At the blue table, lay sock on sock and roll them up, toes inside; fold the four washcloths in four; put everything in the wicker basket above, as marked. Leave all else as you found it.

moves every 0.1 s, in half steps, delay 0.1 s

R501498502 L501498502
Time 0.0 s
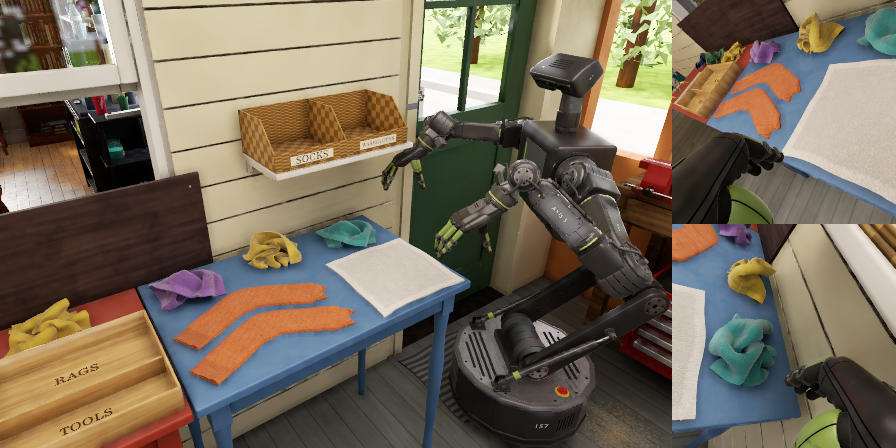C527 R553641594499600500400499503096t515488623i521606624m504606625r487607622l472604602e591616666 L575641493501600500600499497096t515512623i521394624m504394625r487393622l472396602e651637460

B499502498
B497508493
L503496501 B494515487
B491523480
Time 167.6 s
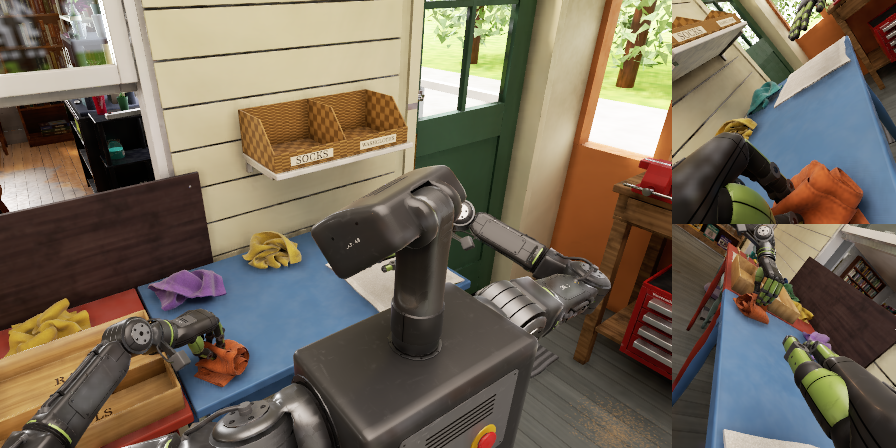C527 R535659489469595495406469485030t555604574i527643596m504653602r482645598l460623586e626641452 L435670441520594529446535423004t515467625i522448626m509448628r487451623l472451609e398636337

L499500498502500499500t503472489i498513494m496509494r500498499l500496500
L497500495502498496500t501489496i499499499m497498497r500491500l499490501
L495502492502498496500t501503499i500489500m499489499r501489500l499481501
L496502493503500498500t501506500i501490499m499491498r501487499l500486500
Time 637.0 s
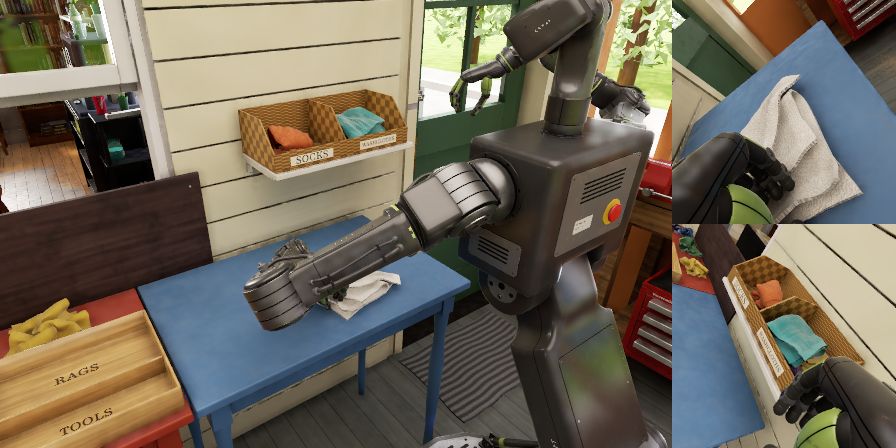C527 R588574567479598504404479521028t515525624i521568625m504568625r488568621l473570609e683572545 L497677492502599510432509427025t515473624i521433625m504433626r488433622l473431609e476606402

L504502502t500496500i500505500m500506500r500505500l500505500
L504502502t500496500i500505500m500506500r500505500l500505500
L504502502t500496500i500505500m500506499r500505500l500505500
L504504502t500495500i500505500m500506499r500505500l500505500
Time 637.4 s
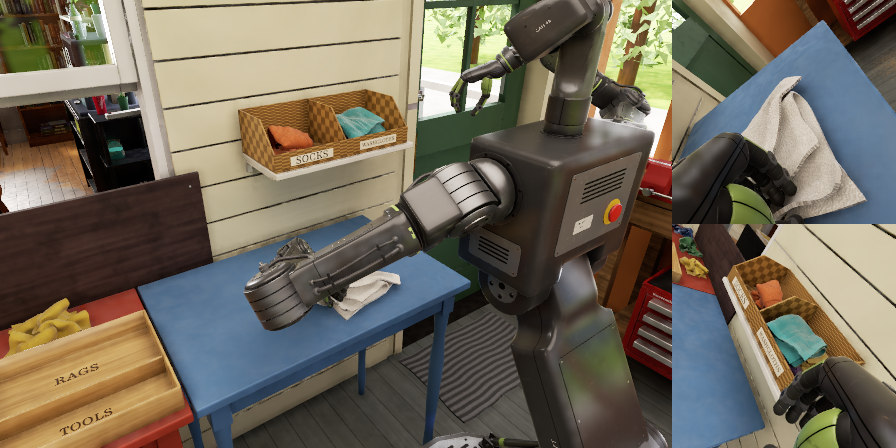C527 R588574567479598504404479521028t515525624i521568625m504568625r488568621l473570609e683572545 L498677493502599510432509427015t515469624i521438625m504440626r488439622l473437609e476606403

L503504501t500495500i500505500m500506500r500505500l500505500
Lt500494500i500505500m500505500r500505500l500505500
L501502497t500493500i500506500m500506500r500505500l500505500
Lt500495499i500507499m500507499r500505500l500505500
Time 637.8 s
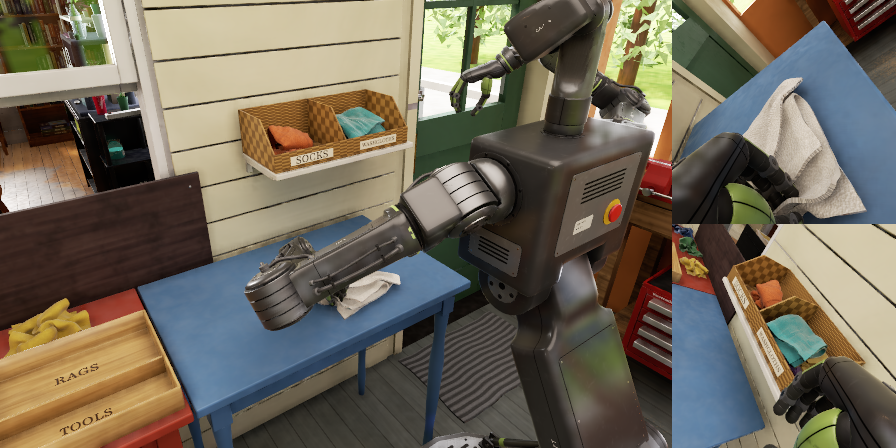C527 R588574567479598504404479521028t515525624i521568625m504568625r488568621l473570609e683572545 L499677494502599510432509427007t515466626i521444626m504445627r487447622l473445609e476607403

Lt500497499i500508499m500508499r500506500l500505500
Lt501487497i499506498m501505498l500504500
Lt503475492i499511496m501507496
Lt504464485i498517493m501510494
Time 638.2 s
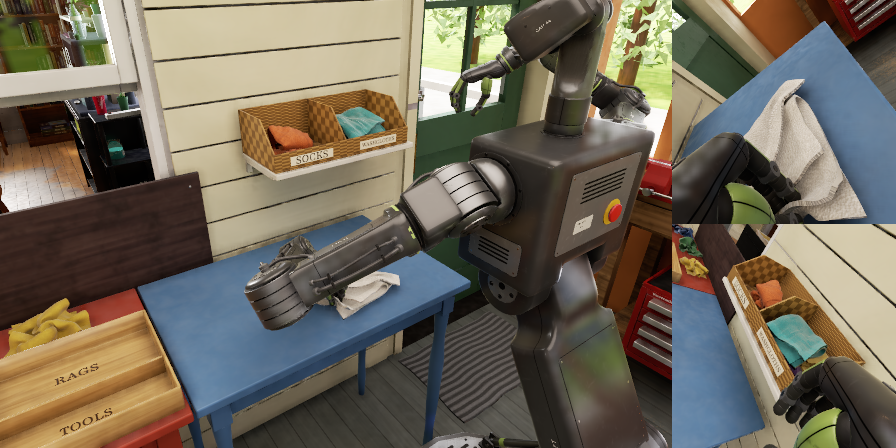C527 R588574567479598504404479521028t515525624i521568625m504568625r488568621l473570609e683572545 L499677494502599510432509427004t514466626i521447626m504448627r487453622l473450609e476607403

Lt505462482i498519491m501511493
Li499520491
Lm501512494
hold
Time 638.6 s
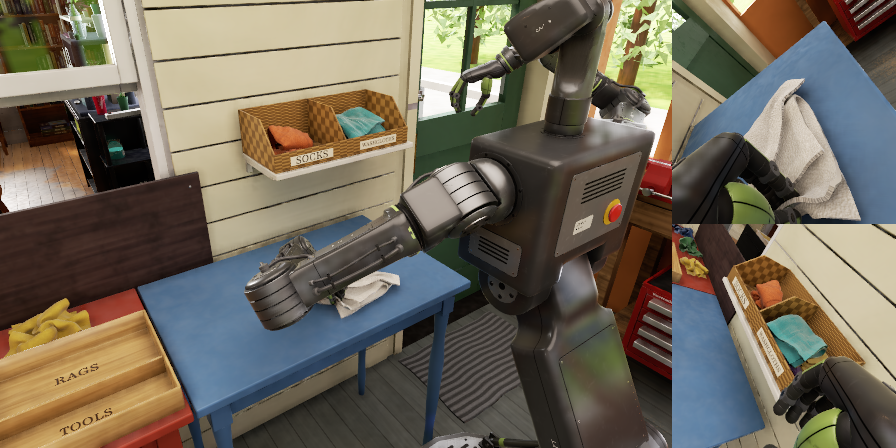C527 R588574567479598504404479521028t515525624i521568625m504568625r488568621l473570609e683572545 L499677494502599510432509427001t515463625i522447626m504447626r487453622l473451609e476607403

Lt504464483i496519491
hold
hold
L500502496
L501496497
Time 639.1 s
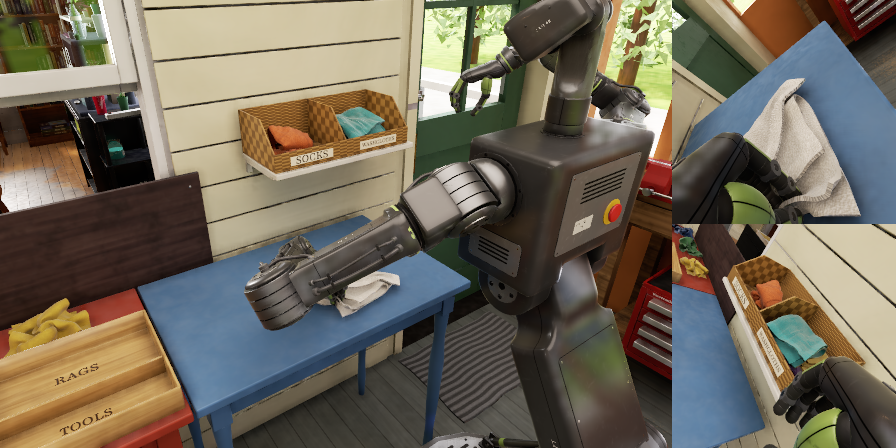C527 R588574567479598504404479521028t515525624i521568625m504568625r488568621l473570609e683572545 L499677494502599510432509427000t516463625i523447626m503449626r487453622l473451609e476607403

L503488498
L503478501
L504472502t503464483
L505470504
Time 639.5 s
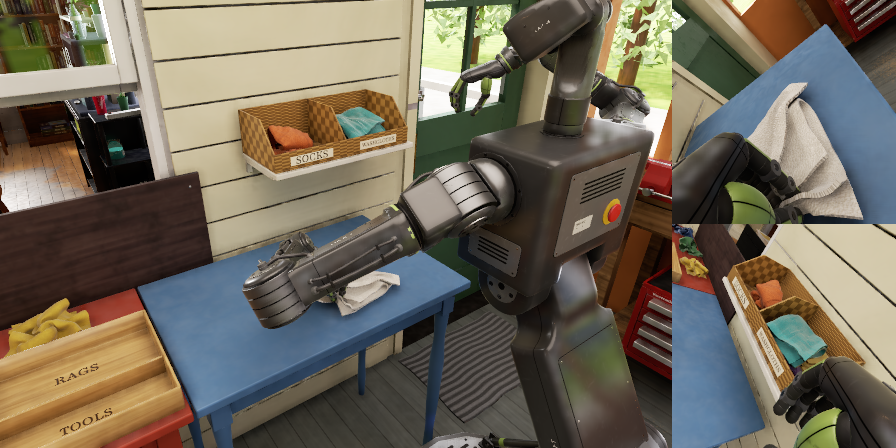C527 R588574567479598504404479521028t515525624i521568625m504568625r488568621l473570609e683572545 L499674495502600510432508427000t516462625i523446626m503449626r487453622l473451609e476606403

L505472504
L505472504
L506474506
L508476505
